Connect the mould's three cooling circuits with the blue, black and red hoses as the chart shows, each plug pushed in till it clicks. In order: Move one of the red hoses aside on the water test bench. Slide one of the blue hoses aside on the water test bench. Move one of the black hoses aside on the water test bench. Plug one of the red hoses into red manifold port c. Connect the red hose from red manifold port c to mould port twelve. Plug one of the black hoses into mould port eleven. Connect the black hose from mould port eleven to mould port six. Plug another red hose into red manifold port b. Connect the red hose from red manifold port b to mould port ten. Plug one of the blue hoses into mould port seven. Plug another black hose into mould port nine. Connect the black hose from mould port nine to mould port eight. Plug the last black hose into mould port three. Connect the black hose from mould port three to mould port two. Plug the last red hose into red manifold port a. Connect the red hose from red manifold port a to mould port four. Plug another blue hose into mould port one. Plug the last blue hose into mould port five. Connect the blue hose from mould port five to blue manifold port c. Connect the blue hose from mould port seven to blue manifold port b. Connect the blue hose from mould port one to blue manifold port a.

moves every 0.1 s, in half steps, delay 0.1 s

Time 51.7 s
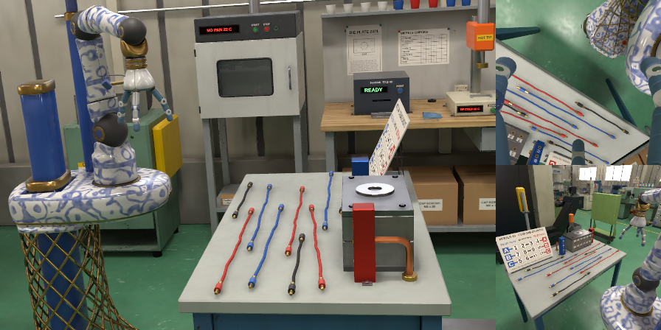C515 R419586702501600500503500600142t500418647i571541647m429541647e370521768

hold
R500488500t500506500i495497500m505497500
R500470500t500512500i490494500m510494500
R500464500i490494500m510494500
R500470500t500509499i491495499m509495499
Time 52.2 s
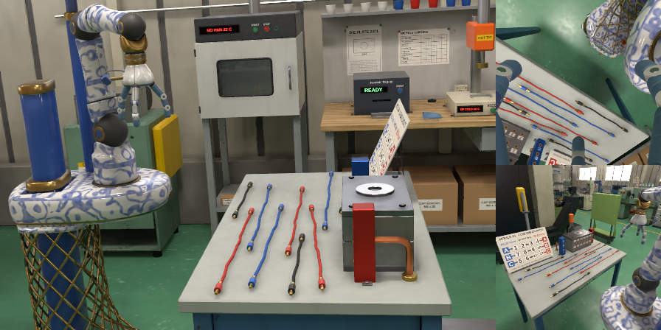C515 R419581702501600499503501600127t500428647i562536647m438536647e370521768

R500482500t500506500i491495500m509495500
R500492500t500506500i490495500m510495500
Rt500506500i490494500m510494500
Rt500507500i490494500m510494500
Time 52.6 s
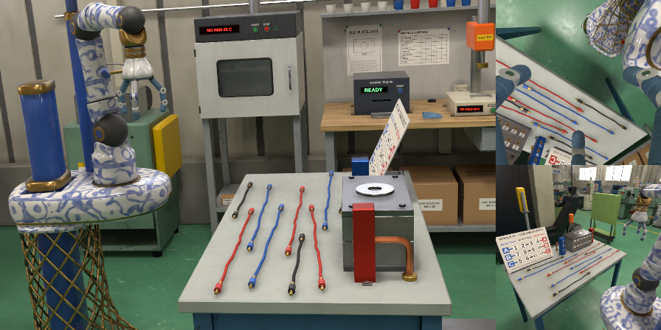C515 R419579702501600499503501600105t500436647i551530647m449530647e370521768

Rt500507500i490494500m510494500
Rt500508500i490494500m510494500
Rt500508500i490494500m510494500
Rt500509500i490494500m510494500
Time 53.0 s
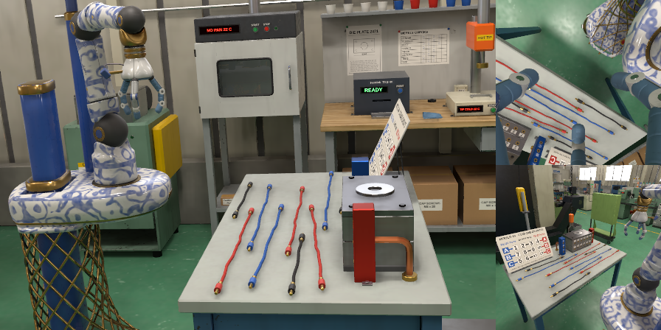C515 R418579702501600500503500600082t500445647i540523647m460523647e370521768

Rt500509500i489494500m511494500
R503500500500504500500t500509500i491495500m509495500
R508502500500510500500t500512500i495497500m505497500
R516506499500516500500t500512500i497498500m503498500
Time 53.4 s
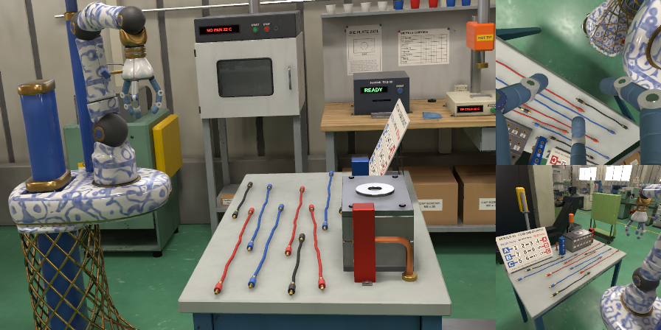C515 R419579702501600500507500600058t500457647i529517647m471517647e370521768

R521508499500522500500
R527510500500528500500t500502499i494496498m506496498
R532512503500536500500t500502500i499500500m501500500
R538516503500544500500t500502499i498499499m502499499
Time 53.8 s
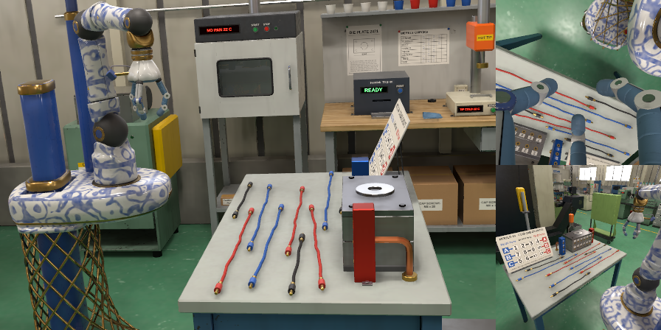C515 R425581702500600500528500596047t500464646i526515646m474515646e374520766

R544518506500548500500t500506499i496498499m504498499
R548520508500554500500t500503500i502501500m498501500
R552524509500558497500i498499500m502499500
R555528509501562499500i503502501m497502501
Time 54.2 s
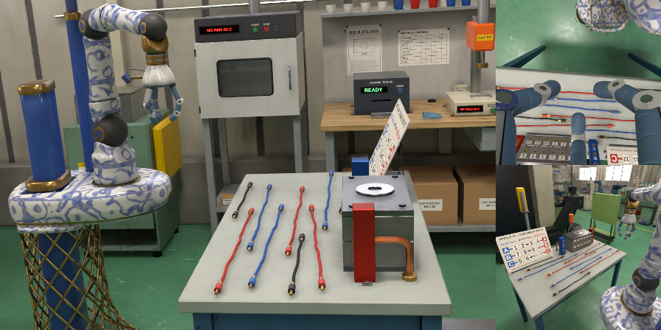C515 R435586704500600500564500577044t500468646i525515646m475515646e379520763

R558530512501568499500i502501501m498501501
R560532518501572499500
R561534522503574500500
R561536522503576500500
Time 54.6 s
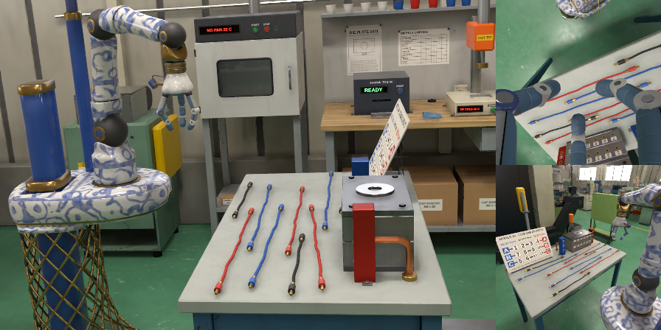C515 R449593708500600502594499534047t500468646i527516647m473516647e387521759

R560538524503578500500
R560540529504580499500
R558542534506580500500
R557542535507578502500
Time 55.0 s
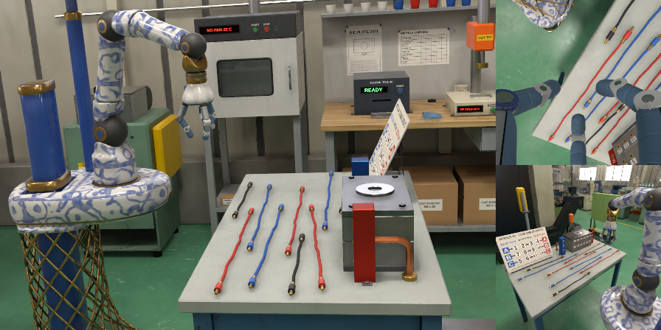C515 R462602714501600505597500474047t500468646i527516647m473516647e396522757

R554542538506578503500
R548542537506576503500
R545540537506574503500e530510489
R542538537507570505500e528510486
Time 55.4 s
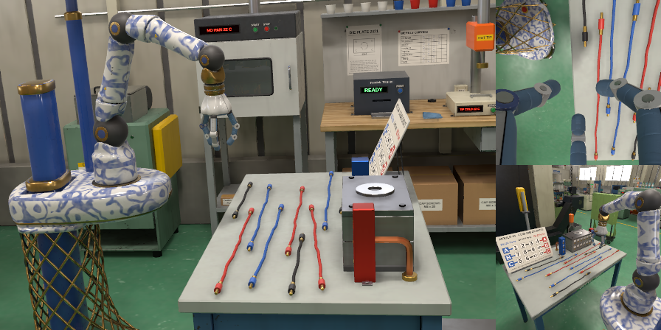C515 R473612723502600509567505426047t500468646i527516647m473516647e404524755

R539536537507566505500e527510491
R534534537507562505500e526510495
R530532535507558505500e523510495
R526528531505552506500e521510497
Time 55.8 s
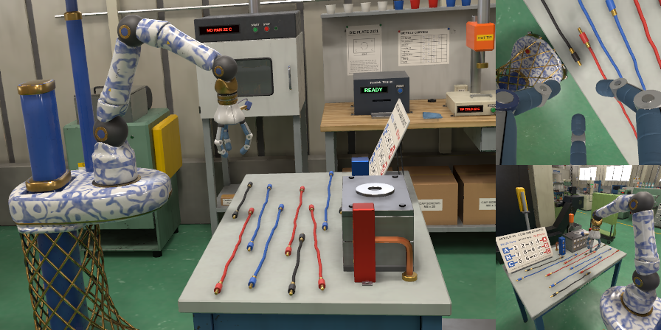C515 R481619731502599513525512404047t500468646i527516647m473516647e410527753

R523524528505544506500e519508497
R519522526504538504500e516506496
R515518522504532504500
R511514517503524503500
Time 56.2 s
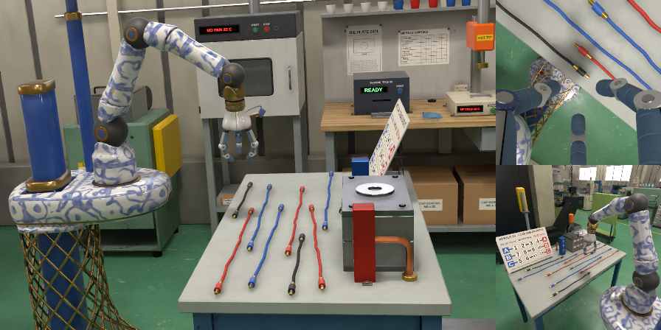C515 R485624737502599516495516401047t500468646i527516647m473516647e414529752

R508508512501518501500
R503504506501510501500
R501502501
hold
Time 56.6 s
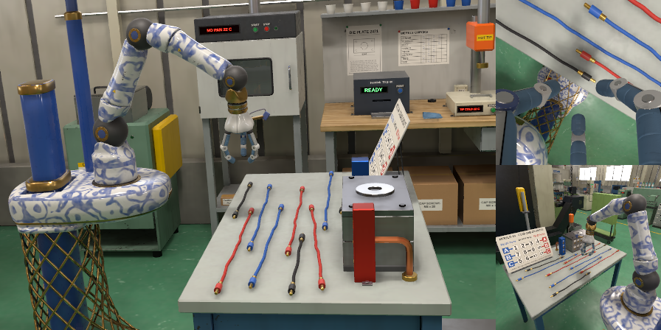C515 R486626738502599517486517402047t500468646i527516647m473516647e416529753

hold
hold
R499520501
R499544501
R500564500501500499500
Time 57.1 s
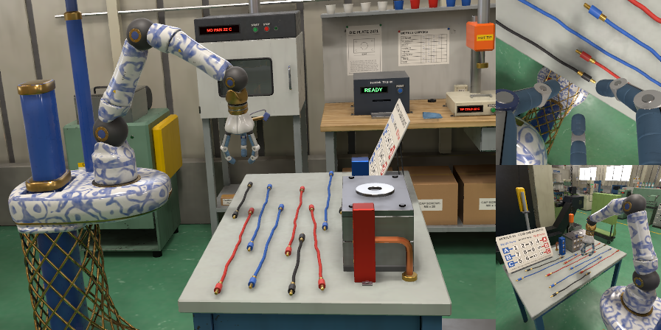C515 R486629739502599517486517402047t500468646i527516647m473516647e417530752

R500580500
R500590500
R497594500
R499584499
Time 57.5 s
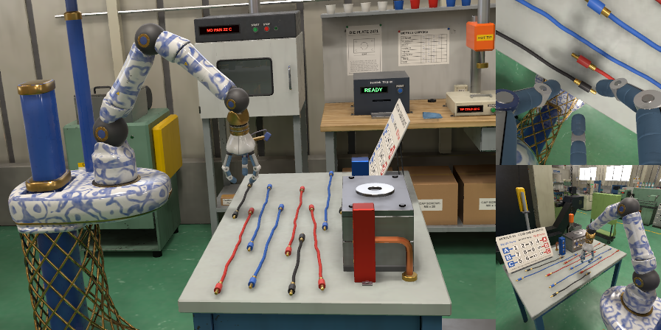C515 R486647739502598518486518403047t500468646i527516647m473516647e426536748

R500568500e528526480
R500550500
R499532499
R499516501
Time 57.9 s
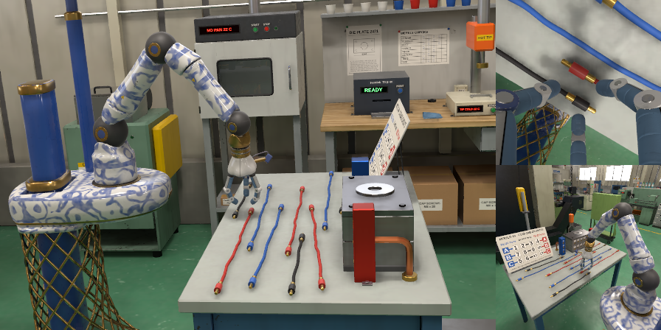C515 R486661739502598518486518403047t500468646i527516647m473516647e431541745

hold
hold
hold
R501500501497508500500t500504500i495497500m505497500
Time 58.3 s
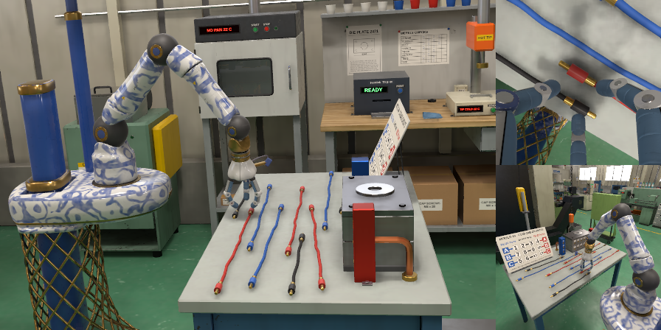C515 R486662739503598518486518403047t500468646i527516647m473516647e432541745

R506502503496516501500
R508502509493522504500t500504500
R508504509490528504500t500504500i496498500m504498500
R509506510489530502500t500504500m503498500
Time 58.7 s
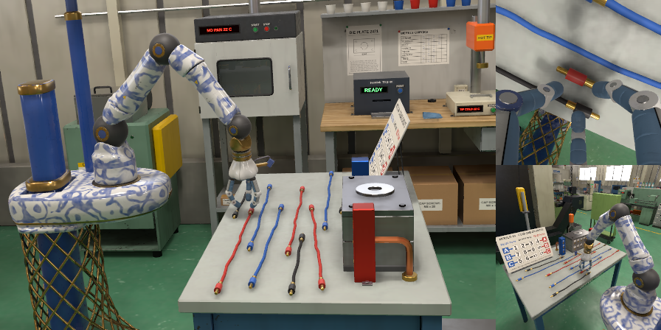C515 R487663740503599512470513405036t500473646i522513647m478513647e433541750

R512506510487532504500t500500501i499499499m501499499
R512504510488534505500t500503499i494497498m506497498
R511504512488534505500t500502500i499499500m501500500
R509508510490528504500t500503499i497499499m503499499
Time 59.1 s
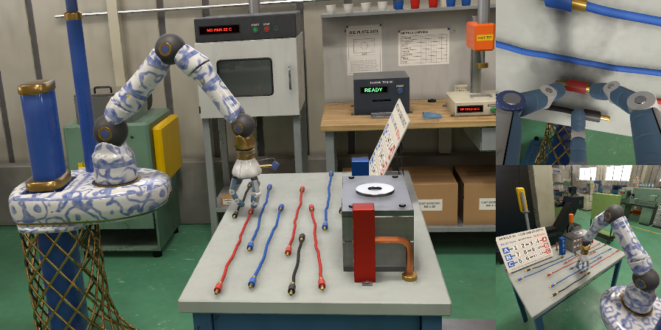C515 R490664742501600503447504415028t500476646i518511646m482511646e436542758

R507510507491522502500t500505499i495497498m505497498
R504516504t500500501i501501501m498501501
R501520501t500499501
R500514500500500500500m496502502
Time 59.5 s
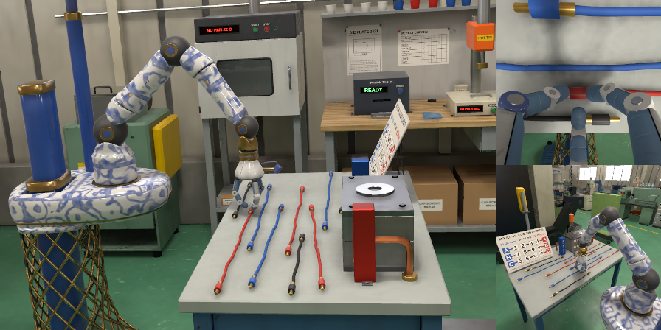C515 R491668743500600500439500421026t500478647i518511646m482511646e439545762

hold
hold
R500500500
R500504500
R500510500
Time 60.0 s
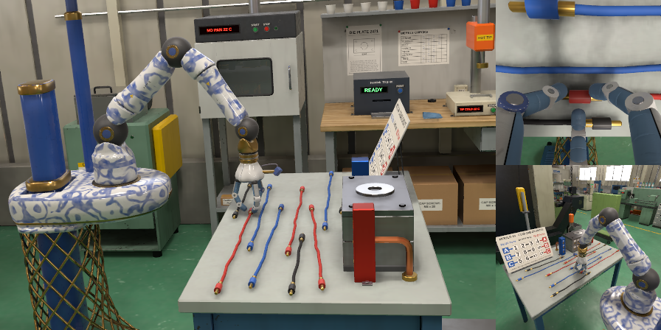C515 R491669743500600500439500421029t500477647i519511647m480511647e440545762

R500512500
R500510500
R500508500
R500500500
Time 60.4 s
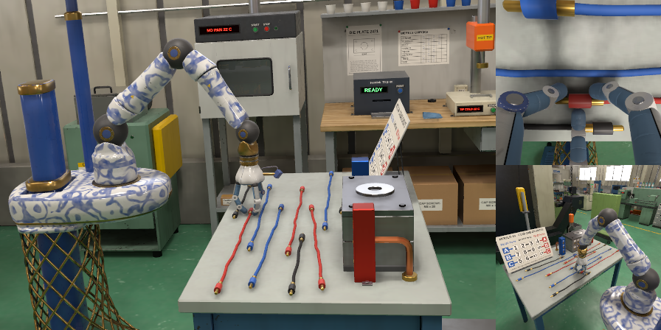C515 R491671743500600500439500421029t500477647i519512647m480511647e441546762

hold
Ri501500500
hold
hold
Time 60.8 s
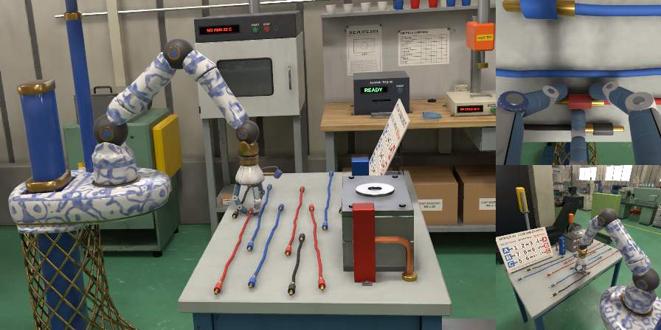C515 R491671743500600500439500421030t500477647i520512647m480511647e441546762

hold
Rt500501500i499499500m501500500
Rt500505500i495497500m505497500
R497500500
Rt500505500i495497500
Rt500501499i498499499m502499499
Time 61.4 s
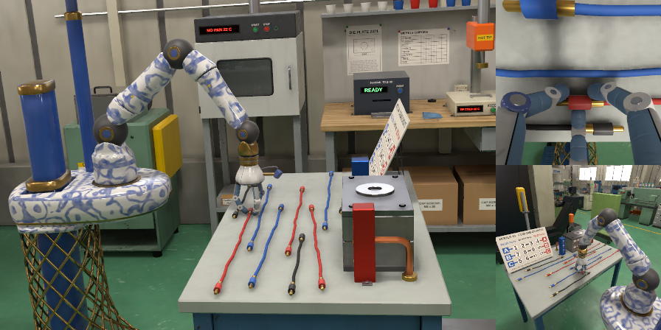C515 R491671743500600500439500421023t500481647i518509647m483510647e441546762

R500500500t500504498i493497497m506497497
Rt500507496i489495494m510494494
Ri490495495
R499498501
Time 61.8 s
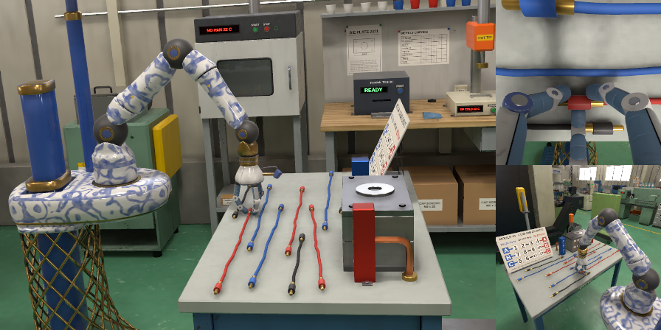C515 R491671743500600500439500421020t500482646i516508646m484509646e441546762

Rt500504499i495500499m508495496
Rt500503499i499504500m507495496
R501494507
R501488518i498504500m507494496
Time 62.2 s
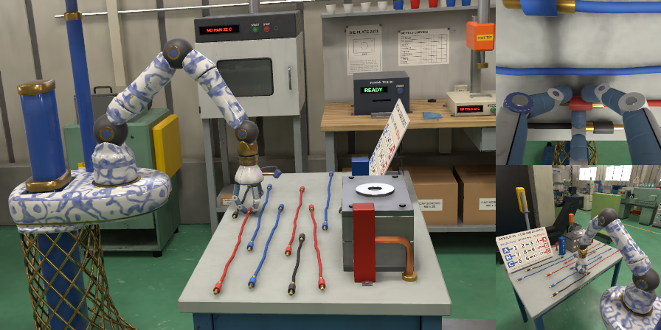C515 R490670743500600500439500421017t500483646i514506645m484510646e440546762

R502480531t500502499i496503500
R505474541
R508478556
R508488568
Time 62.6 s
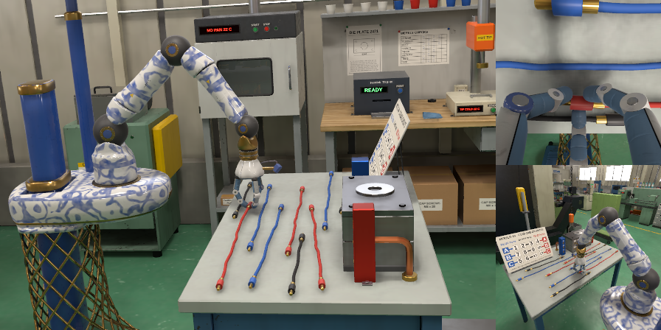C515 R491666751500600500439500421018t500484645i514507645m484510646e438543768

R509494578m507493496
R511498585
R511500585
R509500584
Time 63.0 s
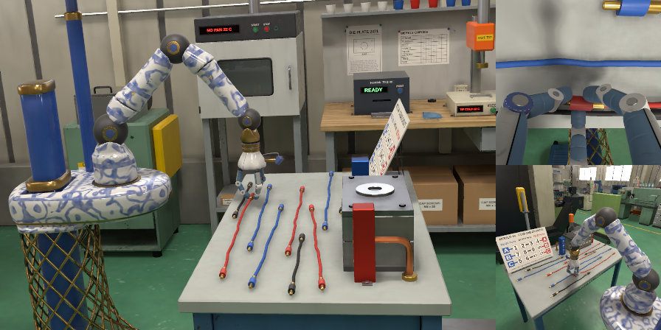C515 R493665769500600500439500421018t500483645i513507645m484509646e437544777

R509498584
R511498585i498503499m508493495
R509500587
R511500585
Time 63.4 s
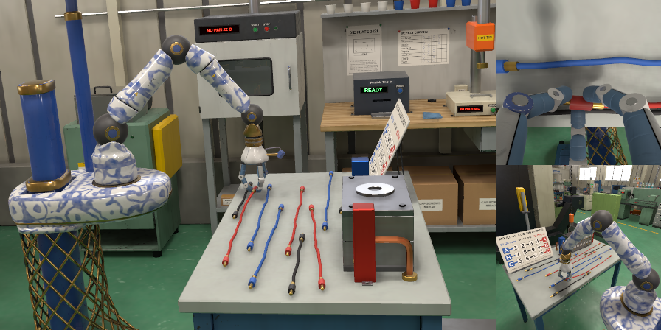C515 R495665788500600500439500421018t500483645i513507645m484509646e437546787

R511500585
R509500584
R511500585
R511500585
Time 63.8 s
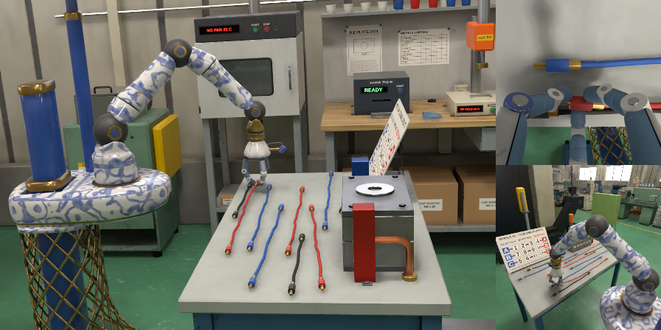C515 R497665806500600500439500421018t500483645i514507645m484509646e437550796

R509502581499500499500
R508508574e503526533
R507516561
R506520548
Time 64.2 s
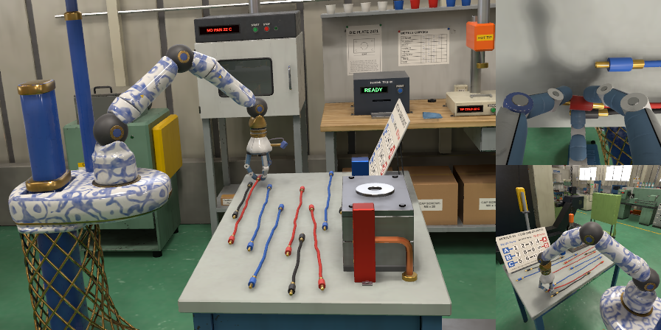C515 R499666824500600499439499421018t500483645i514507645m484509646e437556804

R504520537
R503518527501500499500
R501510516
R501502507
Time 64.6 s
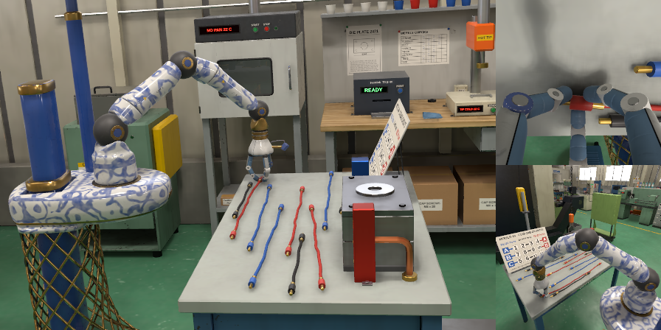C515 R500671831500600499439500421018t500483645i514507645m484509646e438560808

hold
hold
R503492506500494500500
R505482514500486500500
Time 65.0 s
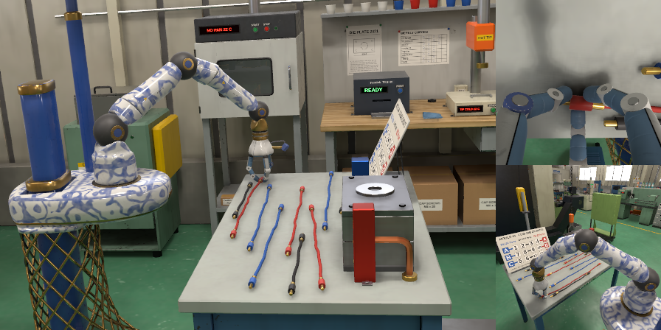C515 R500671832500600500439500421018t500483645i514507645m484509646e438561808

R510476526500480500500
R513476532500476500500
R511498533500482500500
R510520532
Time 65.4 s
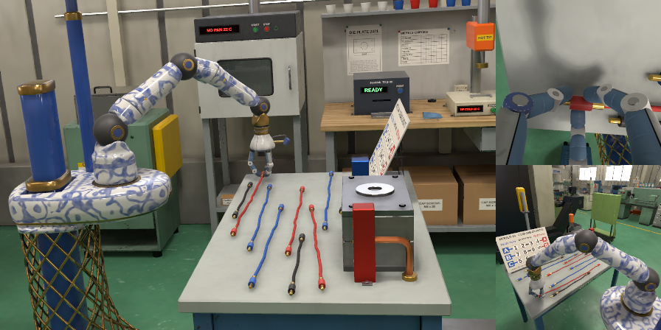C515 R503666838500600499452500412018t500483645i514507645m484509646e439563809

R509524524
R506518516
R502508509
hold
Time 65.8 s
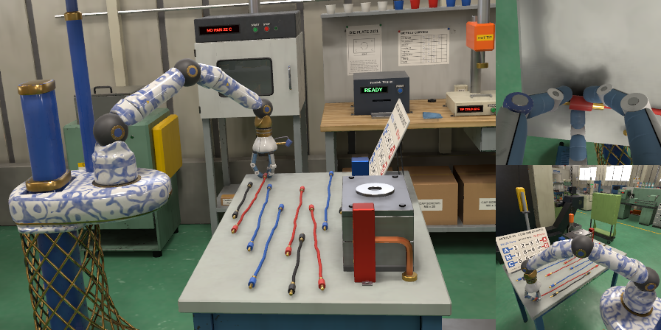C515 R504671842500600499453499412018t500483645i514507645m484509646e441568811

hold
hold
Rt500501499i499501500m504497498
Rt500501500i500499500m501500500
Rt500499500i501501500m499500500
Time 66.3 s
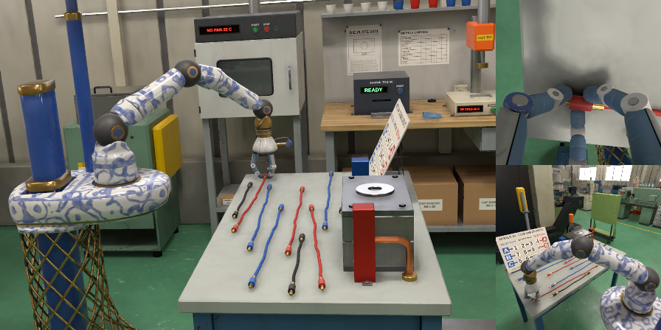C515 R504671842500600500453500412018t500483645i514507645m483509646e441568811

Rt500498500i502501500m499501500
Rt500497500i502502500m498501500
Rt500497500i503502500m498501499
Rt500491501i508505501m493504500
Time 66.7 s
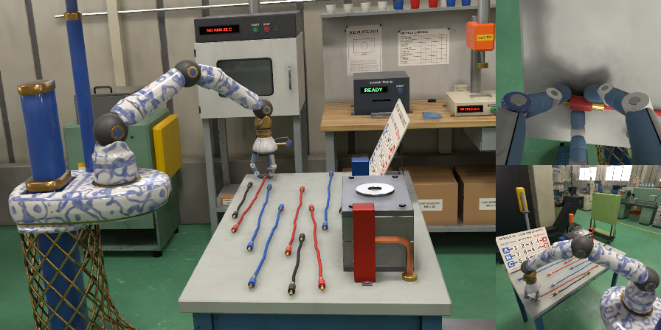C515 R504671842500600500453500412023t500481645i516508645m481510646e441568811

Ri508505501m494504500
Rt500493501i507505502
Ri504503501
hold
